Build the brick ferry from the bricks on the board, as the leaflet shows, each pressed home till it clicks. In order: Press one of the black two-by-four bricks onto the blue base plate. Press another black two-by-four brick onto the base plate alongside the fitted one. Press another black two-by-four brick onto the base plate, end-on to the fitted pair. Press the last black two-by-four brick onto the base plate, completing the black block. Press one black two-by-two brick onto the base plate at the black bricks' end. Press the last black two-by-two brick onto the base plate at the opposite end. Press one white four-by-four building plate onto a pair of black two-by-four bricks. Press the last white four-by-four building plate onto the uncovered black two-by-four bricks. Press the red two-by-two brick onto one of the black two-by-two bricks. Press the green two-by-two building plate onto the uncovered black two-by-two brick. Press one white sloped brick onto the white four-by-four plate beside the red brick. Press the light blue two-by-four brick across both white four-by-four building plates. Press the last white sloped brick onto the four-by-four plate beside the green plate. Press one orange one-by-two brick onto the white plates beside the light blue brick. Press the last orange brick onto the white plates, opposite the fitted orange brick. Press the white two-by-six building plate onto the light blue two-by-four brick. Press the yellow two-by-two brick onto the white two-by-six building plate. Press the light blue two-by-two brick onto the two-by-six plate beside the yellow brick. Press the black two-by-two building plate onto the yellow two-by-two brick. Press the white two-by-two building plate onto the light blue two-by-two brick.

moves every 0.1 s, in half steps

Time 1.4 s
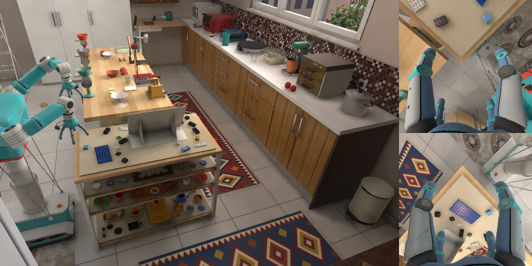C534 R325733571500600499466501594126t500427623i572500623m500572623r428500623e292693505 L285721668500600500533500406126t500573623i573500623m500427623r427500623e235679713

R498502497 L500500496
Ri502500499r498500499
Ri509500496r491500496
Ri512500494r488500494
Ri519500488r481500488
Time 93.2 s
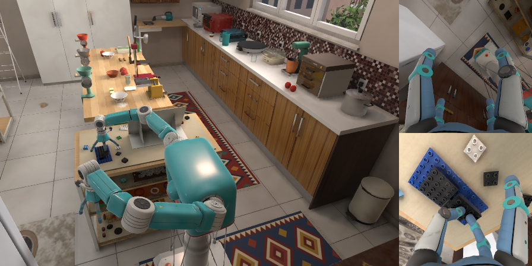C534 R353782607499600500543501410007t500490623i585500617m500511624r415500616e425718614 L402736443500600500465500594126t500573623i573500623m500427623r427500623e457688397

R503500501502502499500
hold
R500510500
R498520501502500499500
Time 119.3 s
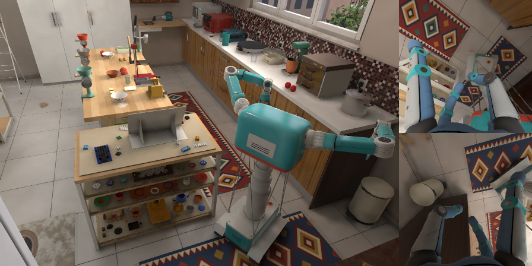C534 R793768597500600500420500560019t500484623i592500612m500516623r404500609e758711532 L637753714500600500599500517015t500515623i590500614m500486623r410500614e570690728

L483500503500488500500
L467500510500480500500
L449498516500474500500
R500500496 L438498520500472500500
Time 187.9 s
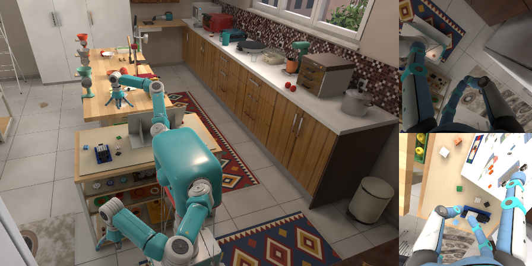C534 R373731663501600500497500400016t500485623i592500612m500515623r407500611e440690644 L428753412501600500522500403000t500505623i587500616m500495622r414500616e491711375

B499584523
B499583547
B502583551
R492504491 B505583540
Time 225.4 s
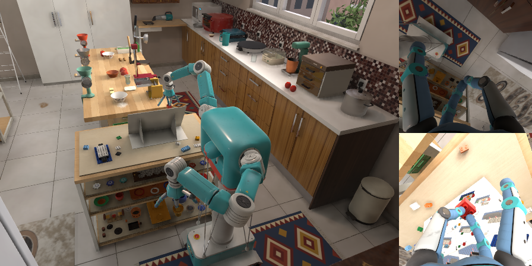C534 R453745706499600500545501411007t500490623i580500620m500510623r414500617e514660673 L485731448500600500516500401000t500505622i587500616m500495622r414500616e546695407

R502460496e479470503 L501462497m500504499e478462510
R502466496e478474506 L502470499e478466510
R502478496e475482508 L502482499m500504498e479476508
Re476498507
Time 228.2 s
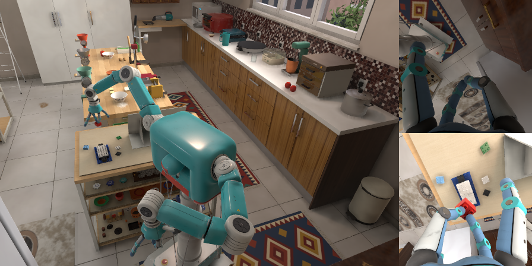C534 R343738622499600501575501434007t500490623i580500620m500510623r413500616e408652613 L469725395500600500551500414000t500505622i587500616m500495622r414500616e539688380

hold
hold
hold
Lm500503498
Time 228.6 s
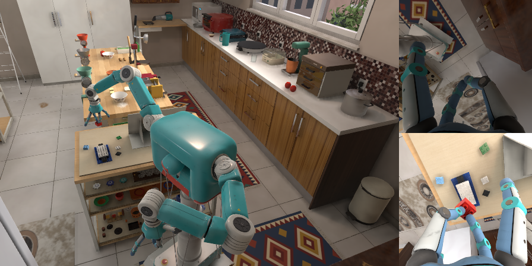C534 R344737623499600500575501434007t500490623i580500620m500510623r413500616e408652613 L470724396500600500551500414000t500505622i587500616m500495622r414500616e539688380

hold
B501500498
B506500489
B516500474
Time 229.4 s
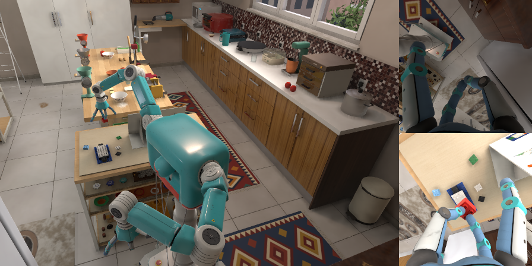C534 R354737638499600501565501424007t500490623i580500620m500510623r413500616e415652617 L443724393500600500538500407000t500505622i587500616m500495622r414500616e509688368

B536493426
B534492435
B529491451
R500500500 B522489476
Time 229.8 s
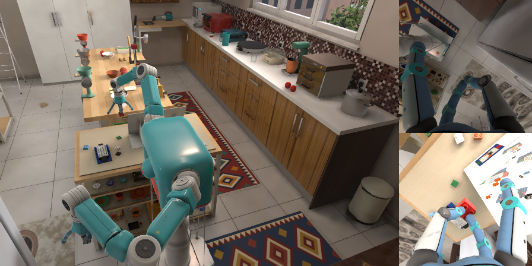C534 R376737658499600501545501411007t500490623i580500620m500510623r413500616e431652623 L405724399500600500515500401000t500505622i587500616m500495622r414500616e463688359

B513488499
R499502498 L504502500
L509498499
hold
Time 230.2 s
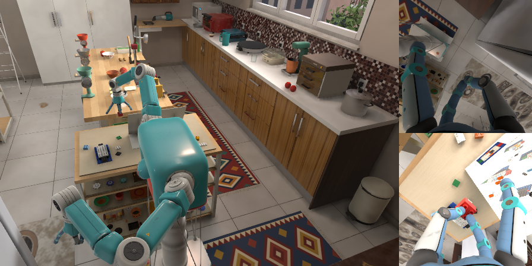C534 R372737656499600501545501411007t500490623i580500620m500510623r413500616e428652622 L402724398500600500515500401000t500505622i587500616m500495622r414500616e461688358

hold
hold
hold
L503502501
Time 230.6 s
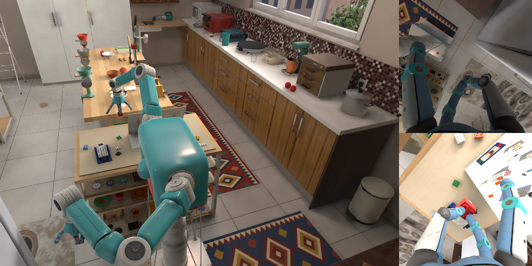C534 R372737656499600501545501411007t500490623i580500620m500510623r413500616e428652622 L403724398500600500515500401000t500505622i587500616m500495622r414500616e461688358

hold
hold
R495478496 B500500500
R490464490
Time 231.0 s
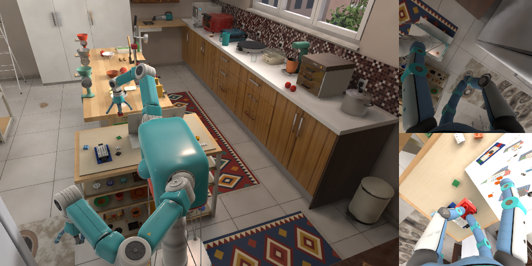C534 R372736656499600501545501411007t500490623i580500620m500510623r413500616e428652622 L403724398500600500515500401000t500505622i587500616m500495622r414500616e461688358

R478500483
R466554473500502500500
R453580467
R448580463
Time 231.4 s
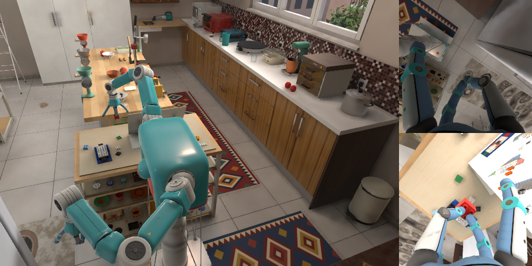C534 R364743651500600501544501410007t500490623i580500620m500510623r413500616e423656624 L403724398500600500515500401000t500505622i587500616m500495622r414500616e461688358

R449578460
R449578460501502502500
R450580462
R450580462
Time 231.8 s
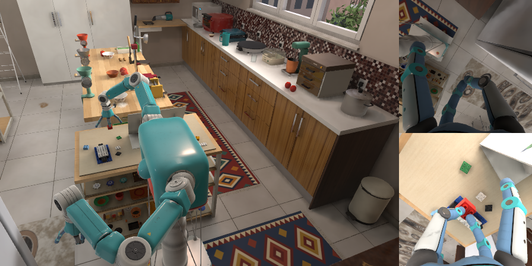C534 R353759642499600501544502410007t500490623i580500620m500510623r413500616e415671629 L403724398500600500515500401000t500505622i587500616m500495622r414500616e461688358

R449578460500502500500
R449576460
R454566464
R461552469
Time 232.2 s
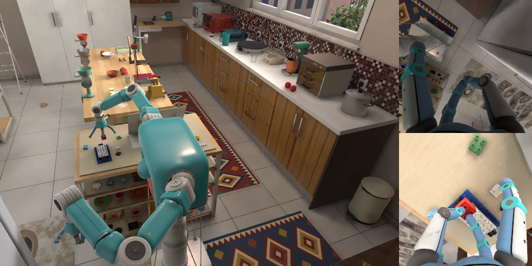C534 R342775634500600501543501410007t500490623i580500620m500510623r413500616e407691630 L403724398500600500515500401000t500505622i587500616m500495622r414500616e461688358

R474534478
R484520488
R493510495
hold
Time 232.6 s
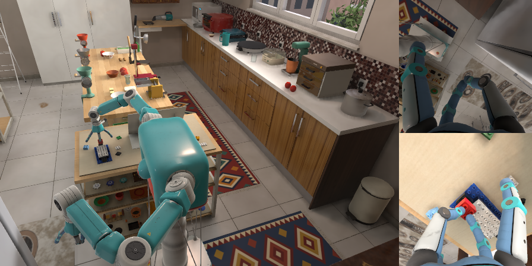C534 R337780631499600502543502410007t500490623i580500620m500510623r413500616e404698629 L403724398500600500515500401000t500505622i587500616m500495622r414500616e461688358

hold
hold
hold
R501502502500502500500
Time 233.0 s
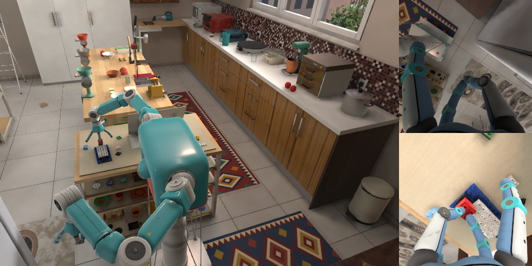C534 R337780631499600502543502410007t500490623i580500620m500510623r413500616e404698629 L403724398500600500515500401000t500505622i587500616m500495622r414500616e461688358

R500502504
R500504504
hold
hold
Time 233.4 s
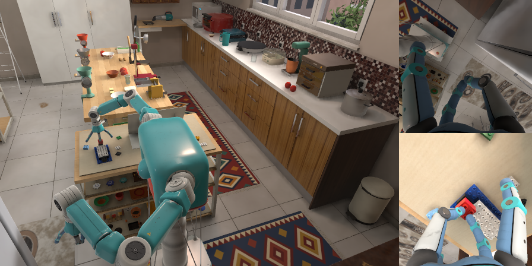C534 R337781631499600502542502409007t500490623i580500620m500510623r413500616e404698629 L403724398500600500515500401000t500505622i587500616m500495622r414500616e461688358

R501500497
R500502496501500502500
R498512497
R500522500
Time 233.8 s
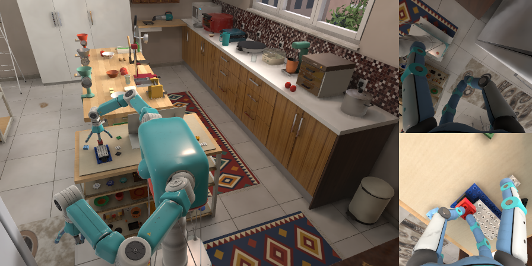C534 R337781631499600502542503409007t500490623i580500620m500510623r413500616e404698629 L403724398500600500515500401000t500505622i587500616m500495622r414500616e461688358

R500520500
R503512501
hold
hold
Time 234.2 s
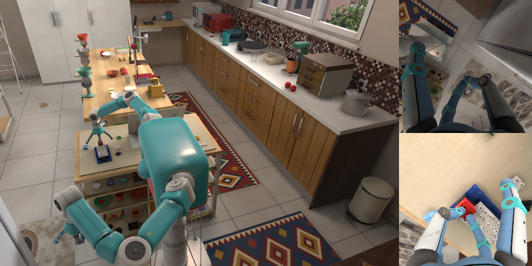C534 R337784631499600502542502409007t500490623i580500620m500510623r413500616e403700628 L403724398500600500515500401000t500505622i587500616m500495622r414500616e461688358

hold
R500502500
R498502501502502499500
hold
R500504500
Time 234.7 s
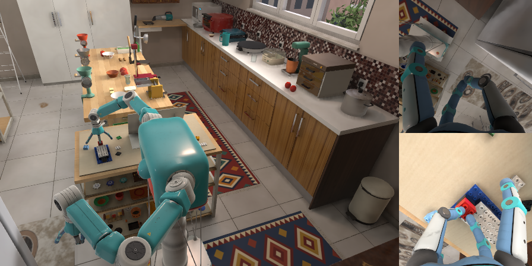C534 R337784631499600503542503409007t500490623i580500620m500510623r413500616e403700628 L403724398500600500515500401000t500505622i587500616m500495622r414500616e461688358

hold
R502508499
R502516499
R503522501
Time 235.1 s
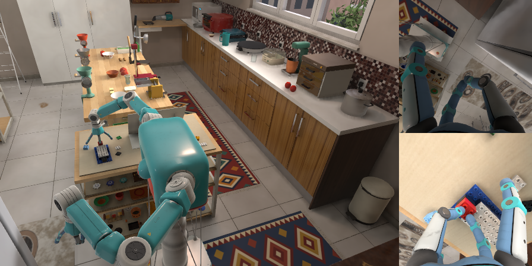C534 R337785631499600503542503409007t500489623i580500620m500510623r413500616e403701628 L403724398500600500515500401000t500505622i587500616m500495622r414500616e461688358

R503526501
R503524501
R502524499
hold
hold
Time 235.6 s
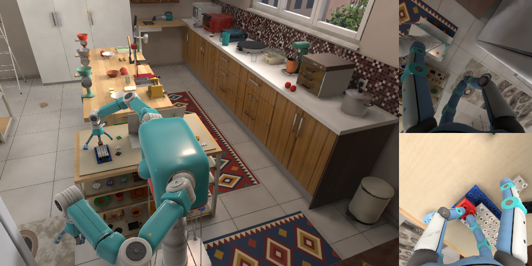C534 R337786631498600503542504409007t500490623i580500620m500511623r413500616e402702628 L403724397500600500515500401000t500505622i587500616m500495622r414500616e461688358

R502518499i501500500m500492497r499500499 L494510510500502500500t500499499i501500500m500501499r499500500
R500512500t500501499i508500496m500497499r496500497 L490522519500506500500t500504500i504500497m500496500r495500497
R500506500t500496500i513500491m500503500r494500496 L486540531500508500500t500510500i508500494m500490501r491500494
R502500499t500494500i511500492m500505500r493500495 L481556543498510501500t500511501i507500494m500489502r492500494
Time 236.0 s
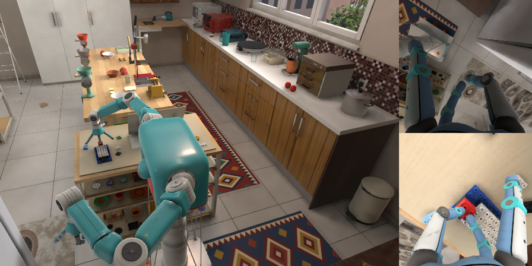C534 R337786631499600503542503409009t500489622i588500615m500511622r409500613e402702628 L401730402500600500511500401008t500512622i591500613m500490622r407500612e458690359

R500492500t500494501i508500494m500506501 L478564554498512501500t500507501i507500494r494500495
R502482499i506500495r497500497 L476564562501512502500i503500497m500496501
R503468494i504500497r497500497 L477564564501512502500i503500497
R505452485 L477562564500512500500t500499500r498500498
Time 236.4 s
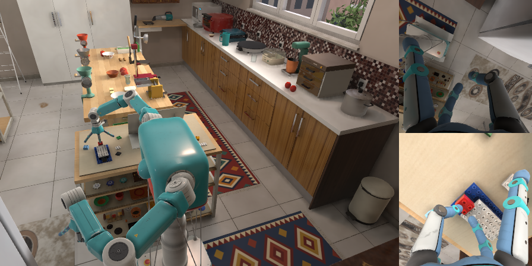C534 R337780630499600503542503409019t500484623i595500610m500516623r405500610e403699628 L396744416499600500502500400019t500516623i594500611m500484624r405500610e448698364

R508432470i502500498r498500498 L480554558498512501500m500501500
R512420454497500499500t500501500 L483542549499510503500
R517414442 L487528533501508502500
R518414436i502500498 L493518520500506500500t500499500
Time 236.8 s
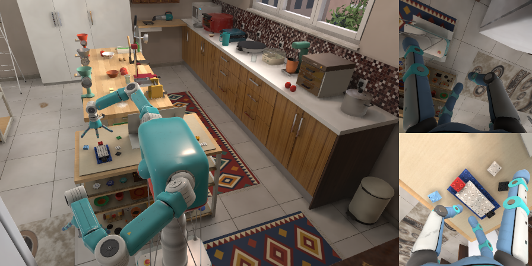C534 R340763619499600502541502409019t500484623i595500610m500516623r404500608e407687629 L392752425499600500494500400017t500515623i594500611m500485624r405500610e440704370

R518414432 L499510510
R518414432497500499500
R519414433
R519414433
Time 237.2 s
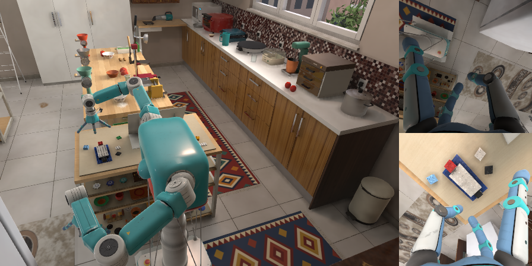C534 R343744604499600501541501409018t500484623i595500610m500516623r404500608e410677629 L392752426499600500494500400016t500514623i594500611m500485623r405500610e440704371

R518416432
R517416434497498499500
R516416440
R514418448
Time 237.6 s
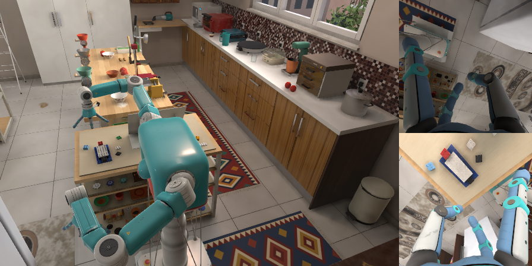C534 R346725590499600500542501409018t500484623i595500610m500516623r404500608e409675628 L392752426499600500494500400016t500514623i594500611m500485623r405500610e440704371

R511440463
R509464479
R504484491
hold
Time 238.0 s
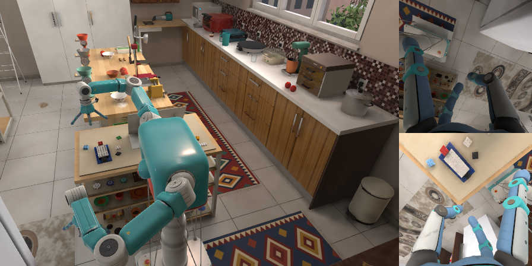C534 R347717586500600500542500409018t500484623i595500610m500516623r404500608e406676627 L392752426499600500494500400016t500514623i594500611m500485623r405500610e440704371

hold
hold
B500500499
B500500496
B499500492
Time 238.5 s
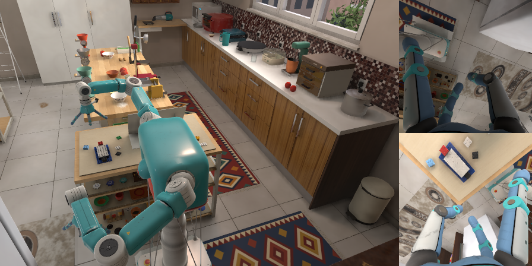C534 R347717586500600500542500409018t500484623i595500610m500516623r404500608e406677627 L392752426499600500494500400016t500514623i594500611m500485623r405500610e439704371

B499500486
B499500481
B499499477
R503502501 L498502501 B498498474
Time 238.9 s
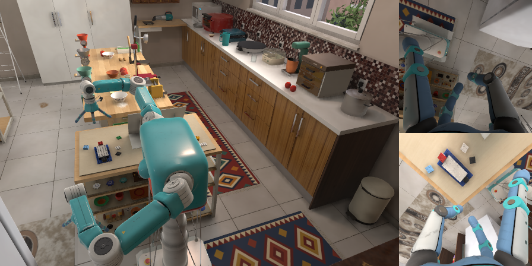C534 R353717592500600500538500407018t500484623i595500610m500516623r404500608e413677630 L389752429499600500489500401016t500514623i594500611m500485623r405500610e434704372

B498497471
R504502502 B498496466
B498495462
L501502502 B497494458
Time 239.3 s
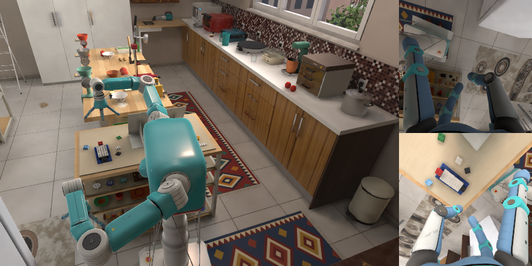C534 R363717603499600500529500404018t500484623i595500610m500516623r404500608e427676634 L384752437499600500480500402016t500514623i594500611m500485623r405500610e423704376

B496493454
B497492448
R501502502500502500500 B497490444
B497489441
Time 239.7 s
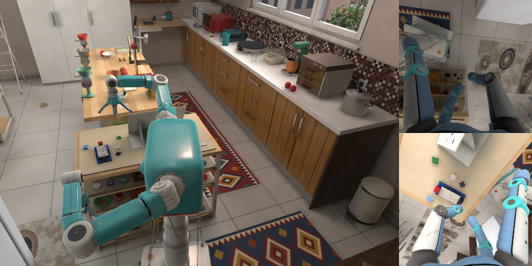C534 R380718616500600500515500401018t500484623i595500610m500516623r404500608e448676639 L378752449499600500467500406016t500514623i594500611m500485623r405500610e409704384

L500502500 B497488436
R503500501 B497486432
B497484430
L500502500 B498483424
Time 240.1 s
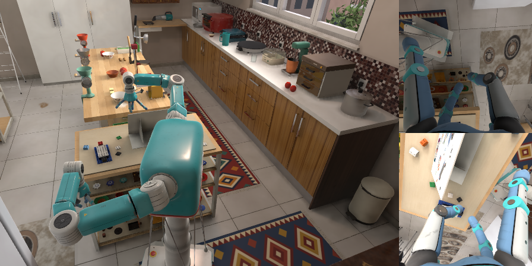C534 R404717630500600500498500400018t500484623i595500610m500516623r404500608e474676640 L374752466499600500451500413016t500514623i594500611m500485623r405500610e393704396

B499481419
L499502503 B499479420
B499477421
B499475419
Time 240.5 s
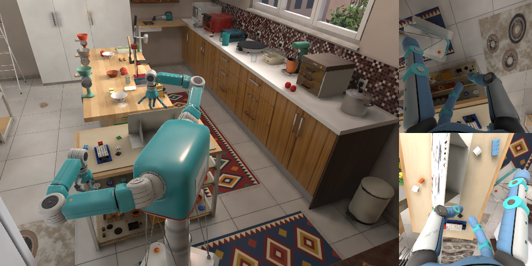C534 R437717641500600500475500403018t500484623i595500610m500516623r404500608e508676636 L370752488499600501433500426016t500514623i594500611m500485623r405500610e373704416

R503502501 B498473418
B498470420
B497468417
B497466417
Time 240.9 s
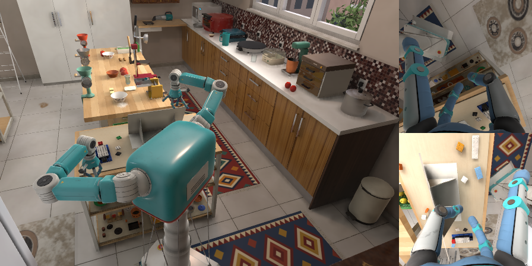C534 R474717645500600501452500412018t500484623i595500610m500516623r404500608e542676622 L372752514499600501417500445016t500514623i594500611m500485623r405500610e357704443

B496463419
L501502502 B496461415
R500502500 B496458417
B496456420
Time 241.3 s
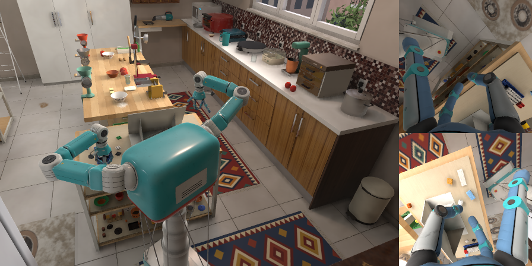C534 R513717640500600500431500428018t500484623i595500610m500516623r404500608e573676600 L381752540499600501405500469016t500514623i594500611m500485623r405500610e347704476

B496453423
B495450424
B495447425
R500502500 B494444425
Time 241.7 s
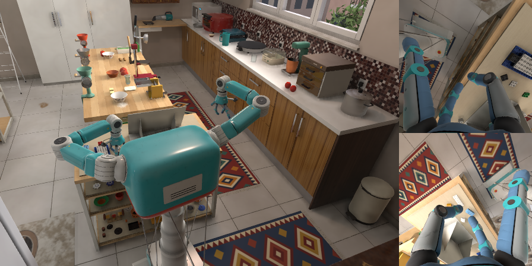C534 R548718625500600500414500448018t500484623i595500610m500516623r404500608e595676571 L394752563500600501400500494016t500514623i594500611m500485623r405500610e345704509

R503502501 B495442425
B495438431
B494436434
B494433437
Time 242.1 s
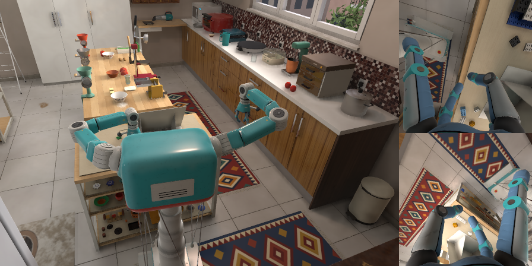C534 R578718604500600500404500471018t500484623i595500610m500516623r404500608e609676540 L413752582500600501402500519016t500514623i594500611m500485623r405500610e352704542

B494431427
R501498495500500500500 L502500496502502499500 B493430398
B497428393
B501426395
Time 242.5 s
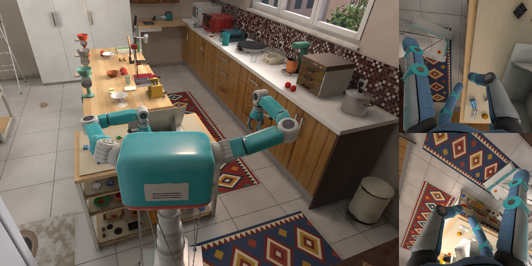C534 R597717578500600500400500491018t500484623i595500610m500516623r404500608e616676509 L431752589501600502408500539016t500514623i594500611m500485623r405500610e364704563

B507425413
B509423442
R496502505 L495504503 B507421453
B505420455
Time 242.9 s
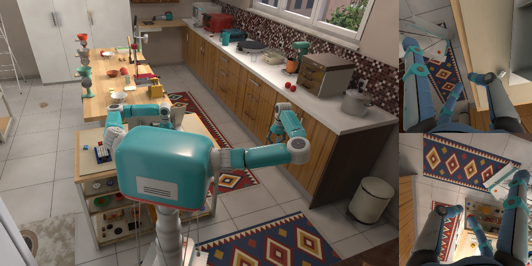C534 R616717545500600500402500518018t500484623i595500610m500516623r404500608e615676473 L459752601501600501422500563016t500514623i594500611m500485623r405500610e387704594

B503417459
R501504502 B502416460
L497502499500498500500 B502414463
B502412466
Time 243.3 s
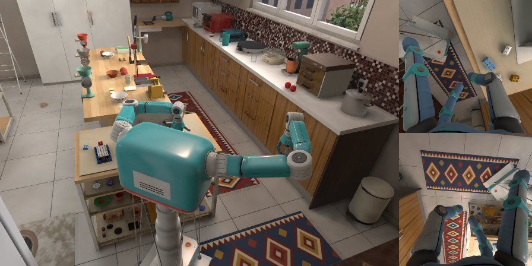C534 R622717521500600500407500536018t500484623i595500610m500516623r404500608e608676451 L478752604501600501435500576016t500514623i594500611m500485623r405500610e406704610

B502411469
B502409472
B501408476
B501406481
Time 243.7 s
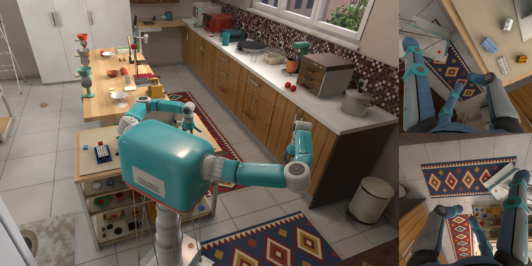C534 R625718501500600500413500549018t500484623i595500610m500516623r404500608e601676434 L494752605501600501446500584016t500514623i594500611m500485623r405500610e424704621

R500502500 B501405485
B500403488
B500402492
B500401497
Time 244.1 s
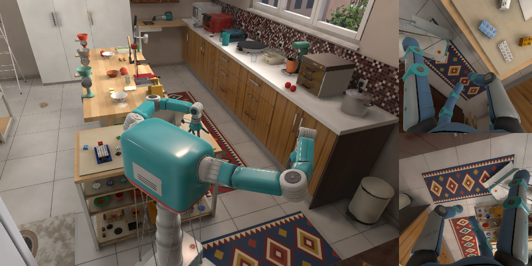C534 R625718488500600500418500558018t500484623i595500610m500516623r404500608e594676423 L505752604501600501455500589016t500514623i594500611m500485623r405500610e437704627

B499400501
B499399503
R497500499 B497400496
B495401476
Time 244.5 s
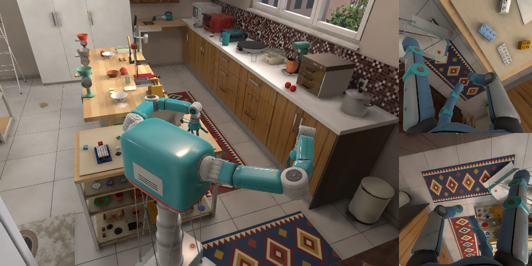C534 R625718493500600500417500555018t500484623i595500610m500516623r404500608e597676427 L502752605501600501452500588016t500514623i594500611m500485623r405500610e433704626

R500502496
hold
hold
L497506506
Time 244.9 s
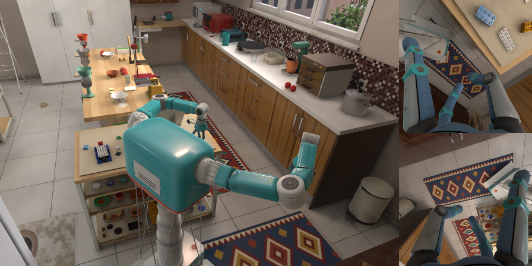C534 R625718480500600500422500562018t500484623i595500610m500516623r404500608e590676417 L513752603501600501460500592016t500514623i594500611m500485623r405500610e445704630

R496498498
R496500498500498500500
R501500497
hold
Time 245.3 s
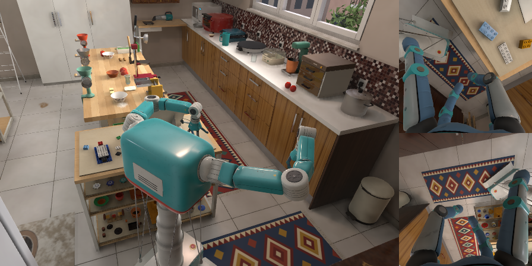C534 R626717491500600500417500555018t500484623i595500610m500516623r404500608e596677425 L504752604502600501453500588016t500514623i594500611m500485623r405500610e434704626

R500502496 L502502499
hold
L500504504 B499500501
R498506501e501508502 L497508499e500506500
